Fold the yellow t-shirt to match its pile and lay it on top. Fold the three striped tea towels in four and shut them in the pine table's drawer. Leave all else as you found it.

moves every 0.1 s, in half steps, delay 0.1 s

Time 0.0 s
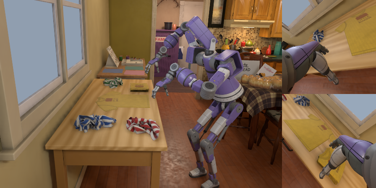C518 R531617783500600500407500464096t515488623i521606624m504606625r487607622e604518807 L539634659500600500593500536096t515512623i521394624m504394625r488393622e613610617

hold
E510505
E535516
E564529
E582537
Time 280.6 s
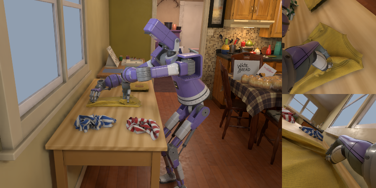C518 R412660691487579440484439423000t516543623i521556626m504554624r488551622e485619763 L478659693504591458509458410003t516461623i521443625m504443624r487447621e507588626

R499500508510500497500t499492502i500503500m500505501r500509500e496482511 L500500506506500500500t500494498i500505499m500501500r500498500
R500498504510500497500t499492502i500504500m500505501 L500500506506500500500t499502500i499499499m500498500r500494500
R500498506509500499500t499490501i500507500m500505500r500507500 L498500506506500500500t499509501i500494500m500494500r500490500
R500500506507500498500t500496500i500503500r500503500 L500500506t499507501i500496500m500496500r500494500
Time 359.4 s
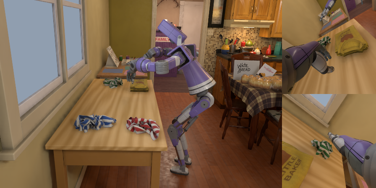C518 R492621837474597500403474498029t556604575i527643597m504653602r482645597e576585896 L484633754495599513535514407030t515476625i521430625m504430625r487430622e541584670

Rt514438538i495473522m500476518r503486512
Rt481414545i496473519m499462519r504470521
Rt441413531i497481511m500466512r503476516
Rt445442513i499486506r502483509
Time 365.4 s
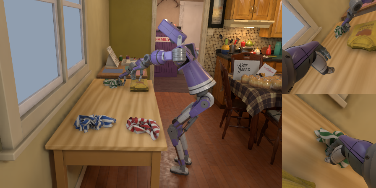C518 R455662832495600500400495498004t515537625i521555626m504556626r488553622e549601865 L495622732492599506581510443035t515478624i521429625m504428626r487427622e569560662

Ri500494499m500494499r500495500
Rt500506500i500495499m500495500r500496500
Rt500506500i500495499m500495500
Rt500506499m500496500
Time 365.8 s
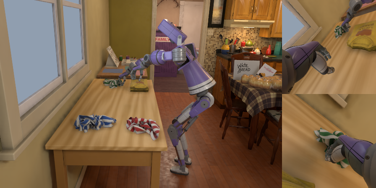C518 R455662832495600500400495498000t515540625i521551626m504550625r488548622e549601865 L495622732492599506581510443035t515478624i521429625m504428626r487427622e569560662

Rt500506498i499496499m500499499
Rt501512496i499493498m500497499
Rt501518493i499490496m501496497
Rt502521492i499488495m501495497
hold
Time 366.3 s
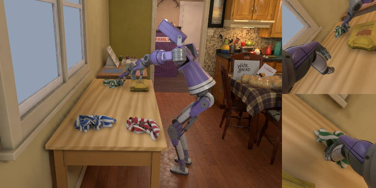C518 R455662832495600500400495498000t515543625i523550626m504548625r488547622e549601865 L495622732492599506581510443035t515478624i521429625m504428626r487427622e569560662

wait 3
R504494500t502517493i497490496m500496498
R511486500t501511496i498494497m500499499r500502500
R518472502t500498499i499504500m500507500r500508500
R521462505t500498500i499501500m500504501r500506500
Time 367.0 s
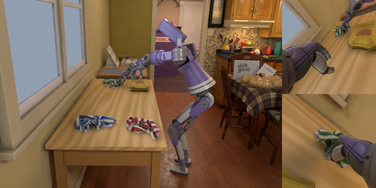C518 R457661832495600500400495498000t515544625i522551626m504549625r488548622e550600867 L495622732492599506581510443035t515478624i521429625m504428626r487427622e569560662

R521456505t500492500i500506500m500508501r500508500
R519458506t500496500i500501499m500503500r500503500
R518456508t501492500i500507500m500507500r500507500
R516458509t500498500i500502500m500501500r500502500
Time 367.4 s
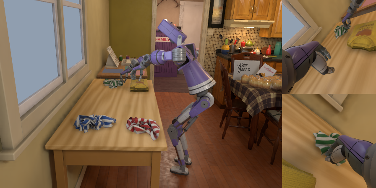C518 R461652833494600500400494498003t515538624i521555625m504556625r488556622e553596873 L495622732492599506581510443035t515478624i521429625m504428626r487427622e569560662

R514464508t500494500i500507500m500506500r500507500
R508474505t500490500i500510500m500510500r500510500
R504486505t500486500i500514500m500515500r500510500
Rr500511500
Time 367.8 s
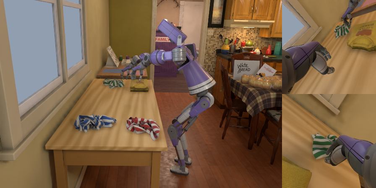C518 R463645835495600500400495498020t515530624i521565625m504564625r488565622e554593876 L495622732492599506581510443035t515478624i521429625m504428626r487427622e569560662

hold
hold
hold
R499500496502494499500t500499500i500501500e497492499
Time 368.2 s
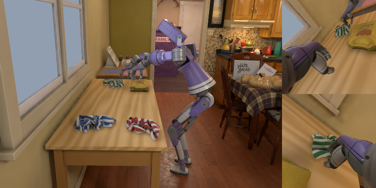C518 R463645835495600500400495498037t515521624i521573626m504573625r488574622e554593876 L495622732492599506581510443035t515478624i521429625m504428626r487427622e569560662

R498500494500486500500t500498500m500501500r500501500e498490501
R495500493500476500500i500501500
R495502491500470500500i500502500m500502500r500502500
R494502489500468500500m500501500r500501500
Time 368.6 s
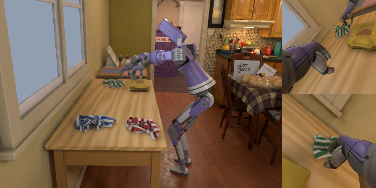C518 R463645834495600500401495486039t515520624i521574626m504574625r488574622e554592876 L495622732492599506581510443035t515478624i521429625m504428626r487427622e569560662

R494504489500466500500t500499500m500501500r500501500
R494506489500464500500m500501500r500501500
R494508489500466500500t500498500i500501500r500502500
R493508492500466500500m500501500
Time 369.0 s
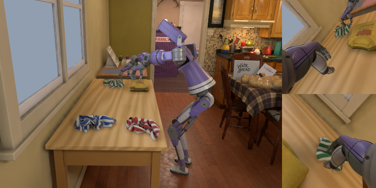C518 R462646832495600499406495465041t514519624i521575626m504575625r488576622e553593874 L495622732492599506581510443035t515478624i521429625m504428626r487427622e569560662

R493510494500466500500i500501500m500501500
R493514494500466500500
R493522494500466500500
R493534494500466500500
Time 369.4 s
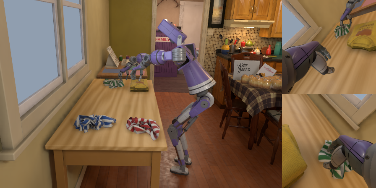C518 R460648830496600498417495444044t514518624i521576626m504576626r488577622e551595871 L495622732492599506581510443035t515478624i521429625m504428626r487427622e569560662

R492544496500468500500
R493540498500474500500
R497530497500482500500
R499516498
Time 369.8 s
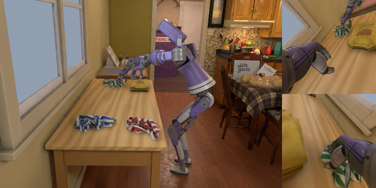C518 R459656829497600496432495427044t514518624i521576626m504577626r488577622e546600860 L495622732492599506581510443035t515478624i521429625m504428626r487427622e569560662

hold
hold
R499502503
R499510503
R500522500
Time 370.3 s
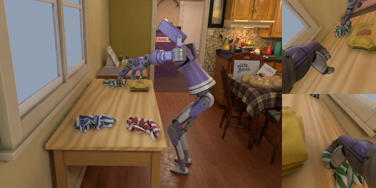C518 R459658829497600496434495425044t514518624i521576626m504577626r488577622e546601859 L495622732492599506581510443035t515478624i521429625m504428626r487427622e569560662

R500528500
R498526501
R498520501
R500514500t501503500i500497500m500497500r500497500
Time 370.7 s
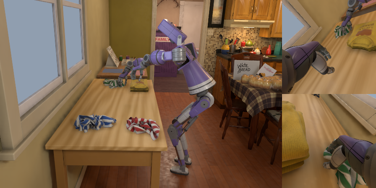C518 R459662829497600496434495425044t514517624i521576626m504577626r488577622e546603857 L495622732492599506581510443035t515478624i521429625m504428626r487427622e569560662

Rt501505500m500498500r500493500
R502510499t501511499i499494499m500497499
Rt501518497i499491498m500496499r500495500
R500508500t501516498i500493499
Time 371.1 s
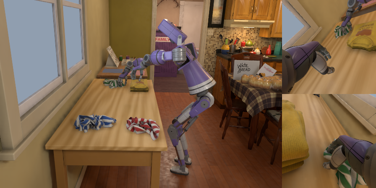C518 R459662830497600497434496425038t515520624i521571625m504574625r488571622e546602857 L495622732492599506581510443035t515478624i521429625m504428626r487427622e569560662

Rt501514497i500494499m500496499r500497500
Rt501510498i500494499m500495499r500496500
Rt501508498i500494499m500495499r500496500
R503504501t500506499i500495499m500495500r500496500
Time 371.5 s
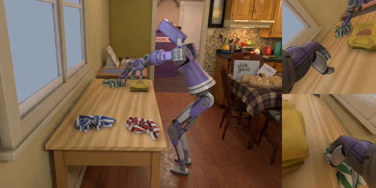C518 R458663829497600496434495425014t516537621i521563624m504568624r488567622e546603856 L495622732492599506581510443035t515478624i521429625m504428626r487427622e569560662

R503506501t500505499i500496499m500496500r500496500
Rt500503499r500496500
R501506502t500500501i500498500
R501508502t500498501i500500501m500499501r500498500
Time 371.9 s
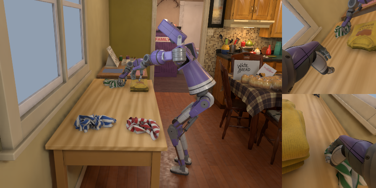C518 R459663829496600496434495425010t515538621i521561623m504565624r488563622e546603857 L495622732492599506581510443035t515478624i521429625m504428626r487427622e569560662

Rt500496501i500501501m500500501r500498500
Rt500498501i500500501m500499501r500498500
Rt501504500i500496500m500498500
Rt501508498i500494499m500497500
R503508503t501510497i500493498m500496499r500498500
Rt501510497i500493498m500495499r500497500
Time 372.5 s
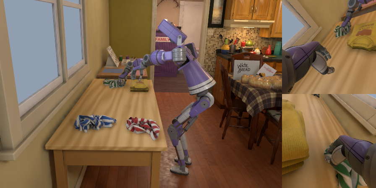C518 R458663829496600496434495425010t515537622i521560625m504563625r488560621e546603856 L495622732492599506581510443035t515478624i521429625m504428626r487427622e569560662

Rt501510497
Ri499495499
Rt501507498m500497500r500498500
Rt501508497
Ri500494498m500496499r500498500
Rt502509497
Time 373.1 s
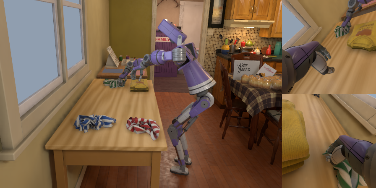C518 R458663829496600496434495425002t515541622i521556624m504559624r488556622e546603857 L495622732492599506581510443035t515478624i521429625m504428626r487427622e569560662

hold
Rr500499500
Rm500496499
Rr500499500
R501504504
R500488504500502500500 L497500503501500502500
R496466506500506500500 L495498504
R490434508498510501500t501509497i499493498r500499500 L494496507501500502500
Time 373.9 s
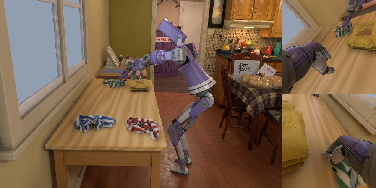C518 R458661830496600496433495426000t515542622i521557624m504558624r488555622e546603857 L495622732491599506581511443035t515478624i521429625m504428626r487427622e569560662

R488412507497512503500 L492496507503500503500
R486400507495512504500m501497499 L490496508503500503500
R488400507495512504500m501496499r500499500 L490496508501500504500
R490402508494514507500t502510497i500492498e508454533 L491496510501500504500
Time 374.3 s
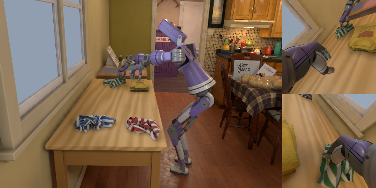C518 R455641831493600494427491433000t515542622i520556624m504558625r488554622e547595864 L493621734489599508581513443035t515478624i521429625m504428626r487427622e567561662

R490400508493516511500t502510496 L493496509
R492402507492518512500t502511496r500499500 L495494508503502501500
R490402508492518514500i500492497m500496499r500498500 L496496506
R491402510492516514500 L494496507501502502500
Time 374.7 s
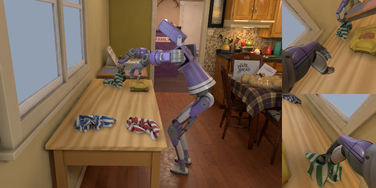C518 R453621833484598490420482443000t515541623i521556625m505557625r487553622e549586871 L492620735488599509580515442035t515478624i521429625m504428626r487427622e566563662

R490400508490516514500i499491497m500495498 L494496507501502502500
R492404507490516514500t501512496e511460519 L496496508501502502500
R493404509492518514500 L496496508
R493400509492518514500r500499500 L495496508501502502500
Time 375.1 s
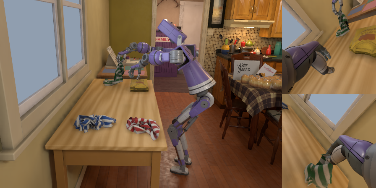C518 R451600834473595487416470454000t515541623i521556625m504557625r487552622e552578875 L491619737487599510579516441035t515478624i521429625m504428626r487427622e564564662

R495402508490518514500t502513495m500495498 L493496509
R497404510491516516500 L491496510501502502500
R499402509493518515500 L490496512
R501402508495520517500e514454510 L487496516503502501500
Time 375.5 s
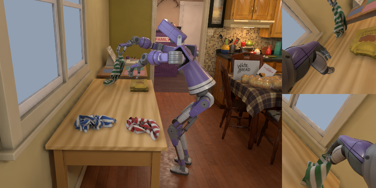C518 R450580836461591485415459467000t515541623i520556625m504557625r487551622e554571877 L489618739486598510578517441035t515478624i521429625m504428626r487427622e561565662

R503402509497522516500i500490496 L484496519503502501500
R506404511498522518500 L479496525501504502500
R506400511498522518500 L473494529501504502500
R506404511498522518500 L468496533
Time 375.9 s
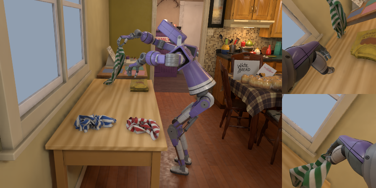C518 R450562838450586490416449479000t515541623i521555625m504557625r487551622e556564878 L485617743485598512577519439035t515478624i521429625m504428626r487427622e557569663

R508402510498522518500 L465496538501502502500
R510404509498522518500e510454492 L462496542501504502500
R510406511498522518500 L458496543
R511404513498522518500 L455496546501502502500
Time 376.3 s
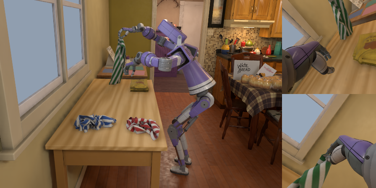C518 R452539841438578498422438495000t515541623i521555625m504557625r487551622e558553876 L477616752485598513576519437035t515478624i521429625m504428626r487427622e543580668

R511408513497522516500 L455496546501502504500
R510422511499518513500 L463494539
R509442507500514511500 L473496529501502502500
R506470504500508506500i499491497 L485498516
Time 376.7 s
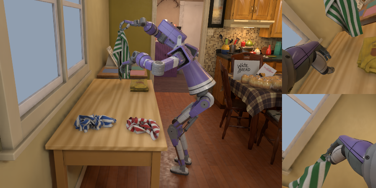C518 R453523843431572506428430505000t516541623i521555625m504556625r487551622e558547873 L469615760484598513574521437035t515478624i521429625m504428626r487427622e533588675

hold
hold
Rr500499500
hold
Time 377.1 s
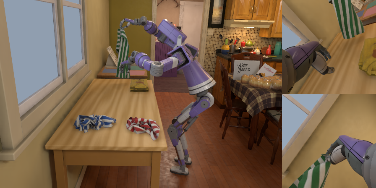C518 R454521844430571507429430506000t515541623i521555625m504556625r487551622e558546873 L468615761484598513574521436035t515478624i521429625m504428626r487427622e532588676

hold
hold
hold
B500501501
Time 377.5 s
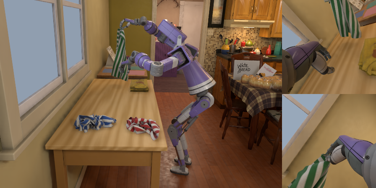C518 R454522844430571507429430506000t515541623i521555625m504556625r487550622e558546873 L468615761484598513574521436035t515478624i521429625m504428626r487427622e532588676

B499505503
B498509506
B497514510
B496518513
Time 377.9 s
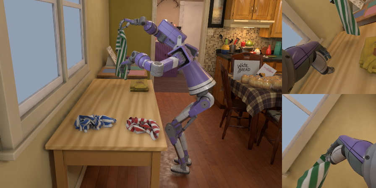C518 R452522838430571506429430505000t515541623i521555625m504556625r487550622e556546868 L468615756484598513575521438035t515478624i521429625m504428626r487427622e533588672

B495522515
B495525518
B494529520
B493532522
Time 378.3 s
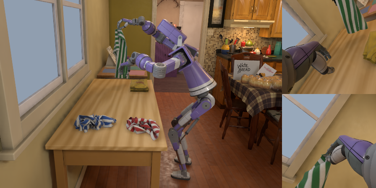C518 R448522820430571502429430501000t515541623i521555625m504556625r487550622e550546855 L468615738483598512578521441035t515478624i521429625m504428626r487427622e537588657

B492534524
B492536526
B491538527
B491540528
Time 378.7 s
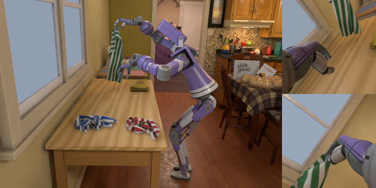C518 R443522793430571497429430496000t515541623i521555625m504556625r487550622e543546836 L469615713482598511582521447035t515478624i521429625m504428626r487427622e544588638

B491541529
B491540528
B491540528
B491538527
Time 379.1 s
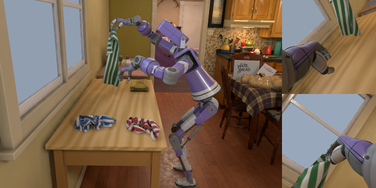C518 R440522761430571492430430491000t516541623i521555625m504556625r487550622e536546812 L473615684481598510586521454035t515478624i521429625m504428626r487427622e554588615

B492537527
B492536526
B493534524
B493531522
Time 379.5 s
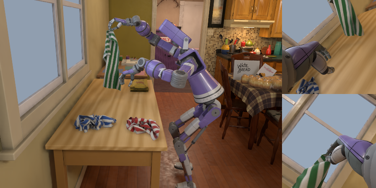C518 R440522737431571487430430486000t516541623i521555625m504556625r487550622e533546797 L477615662481598508589521460035t515478624i521429625m504428626r487427622e561588600

B494528520
B494525517
B496520514
B497517512
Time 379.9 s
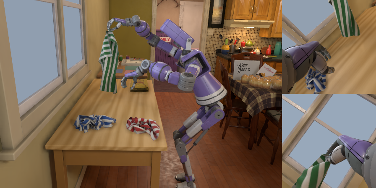C518 R441522714432571483431430482000t516541623i521555625m504556625r487550622e530546777 L483615641480598507591521465035t515478624i521429625m504428626r487427622e572588583

B498512509
B498508505
hold
hold
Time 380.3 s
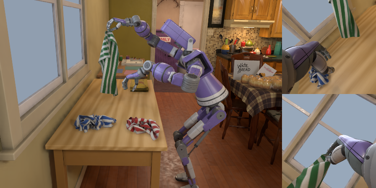C518 R442522707432571482432430481000t516541623i521555625m504556625r487550622e529546772 L485615635480598507592521467035t515478624i521429625m504428626r487427622e574588579

hold
hold
hold
hold
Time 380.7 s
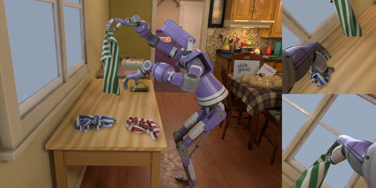C518 R442522708432571482432430481000t516541623i521555625m504556625r487550622e529546772 L484615636480598507592521467035t515478624i521429625m504428626r487427622e574588579

hold
hold
hold
hold
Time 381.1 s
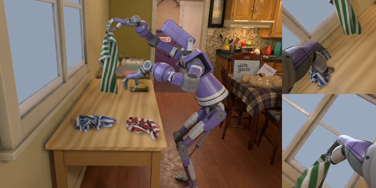C518 R442522708432571482432430481000t516541623i521555625m504556625r487550622e529546772 L484615636480598507592521467035t515478624i521429625m504428626r487427622e574588579

hold
hold
hold
hold
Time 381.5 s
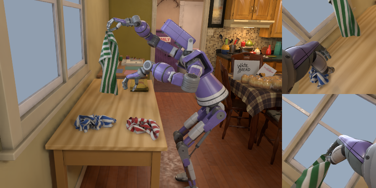C518 R442522708432571482432430481000t516541623i521555625m504556625r487550622e529546772 L484615636480598507592521467035t515478624i521429625m504428626r487427622e574588579

E500496
E500476
E500445
E500415
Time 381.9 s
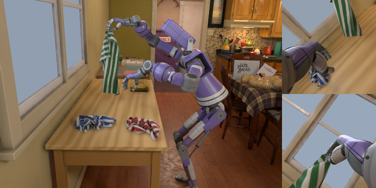C518 R442522708432571482432430481000t516541623i521555625m504556625r487550622e529546772 L484615636480598507592521467035t515478624i521429625m504428626r487427622e574588579

E500401
E500408
E500436
hold
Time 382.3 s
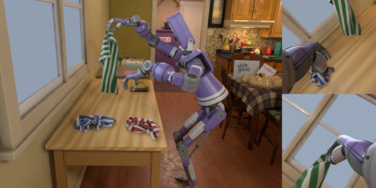C518 R442522708432571482432430481000t516541623i521555625m504556625r487550622e529546772 L484615636480598507592521467035t515478624i521429625m504428626r487427622e574588579

hold
hold
hold
hold
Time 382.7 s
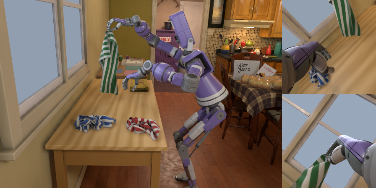C518 R442522708432571482432430481000t516541623i521555625m504556625r487550622e529546772 L484615636480598507592521467035t515478624i521429625m504428626r487427622e574588579

hold
hold
hold
hold
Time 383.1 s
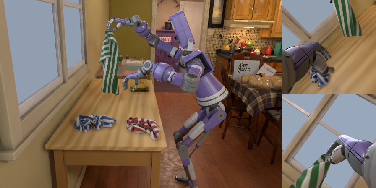C518 R442522708432571482432430481000t516541623i521555625m504556625r487550622e529546772 L484615636480598507592521467035t515478624i521429625m504428626r487427622e574588579

hold
hold
hold
hold
